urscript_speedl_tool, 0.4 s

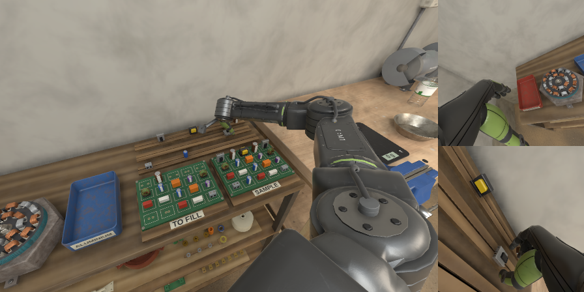R 45 521 664, 41 89 21, -42 -2 91, 28, tips 15 17 124, 15 76 125, 6 43 74, -10 40 66, -22 39 60. L -569 215 0, 0 100 0, 66 0 -75, 96, tips 15 12 123, 21 -106 124, 4 -106 125, -13 -107 122, -28 -104 102. Base. Head -42 43. Camera 545, 0 69 73, 100 0 0

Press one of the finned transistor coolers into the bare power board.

speedl(in_tool([0.017, -0.002, -0.025, 0.05, -0.72, 0.00]), a=5) # right
rq_move(181) # right
set_thumb([0.000, 0.000, 0.000]) # right
set_index([0.000, 0.000, 0.000]) # right
set_middle([0.000, 0.000, 0.000]) # right
set_ring([0.000, 0.000, 0.000]) # right
set_little([0.000, 0.000, 0.000]) # right
speedl(in_tool([0.000, 0.000, 0.000, 0.00, 0.00, 0.00]), a=5) # left
rq_move(0) # left
set_thumb([0.000, 0.000, 0.000]) # left
set_index([0.000, 0.000, 0.000]) # left
set_middle([0.000, 0.000, 0.000]) # left
set_ring([0.000, 0.000, 0.000]) # left
set_little([0.000, 0.000, 0.000]) # left
set_base([0.000, 0.000, 0.000])
set_head([0.00, 0.00])
